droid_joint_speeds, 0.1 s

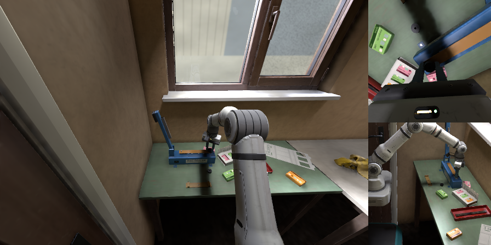R joints -8 38 86 0 57 26, 657 84 104, -1 0 -100, 31 95 0, 27. Torso joints 393. Camera 13 163 688, 85 13 -51, 15 -99 0

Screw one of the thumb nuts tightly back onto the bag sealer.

[0.00, 0.00, 0.00, 0.00, 0.00, 0.00, 0.62, 0.000]
